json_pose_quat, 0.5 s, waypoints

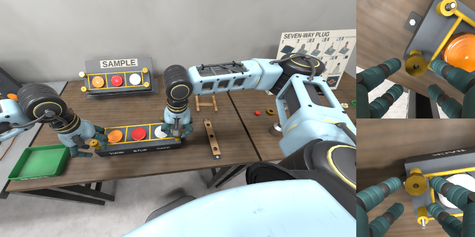R 364 -137 97, 0 0 -100, 44 90 0, 33, tips 18 -25 131, 19 24 131, -19 24 131, -19 -23 131. L 421 154 97, 0 0 -100, 19 -98 0, 33, tips 18 25 131, 19 -25 131, -19 -23 131, -19 23 131. Base. Camera 121 -30 529, 54 -24 -80, -41 -91 0
{"right": {"position": [0.364, -0.137, 0.097], "rotation": [0.001, -0.227, -0.974, -0.002], "gripper": 0.033, "thumb": [0.018, -0.025, 0.131], "index": [0.019, 0.024, 0.131], "middle": [-0.019, 0.024, 0.131], "ring": [-0.019, -0.023, 0.131]}, "left": {"position": [0.421, 0.154, 0.097], "rotation": [0.002, 0.995, 0.096, -0.002], "gripper": 0.033, "thumb": [0.018, 0.025, 0.131], "index": [0.019, -0.025, 0.131], "middle": [-0.019, -0.023, 0.131], "ring": [-0.019, 0.023, 0.131]}, "base": [0.000, 0.000, 0.000]}

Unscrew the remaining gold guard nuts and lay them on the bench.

{"right": {"position": [0.343, -0.146, 0.097], "rotation": [0.002, -0.797, -0.605, 0.001], "ring": [-0.019, -0.025, 0.131]}, "left": {"position": [0.432, 0.175, 0.097], "rotation": [0.004, 0.827, -0.562, -0.001], "index": [0.019, -0.024, 0.131], "middle": [-0.019, -0.024, 0.131]}}
